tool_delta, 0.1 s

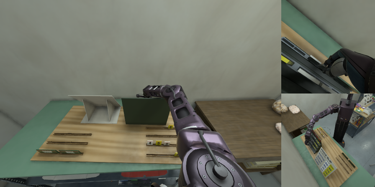R 45 602 574, -2 95 -31, 7 31 95, 1, tips 13 32 105, 20 45 106, 5 45 105, -9 36 47, -18 35 43. Base. Camera 686, 0 63 78, 100 0 0

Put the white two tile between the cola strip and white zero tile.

R500499500500500500502t500498500i500502500m500502500r500499500l500500500 B500500500
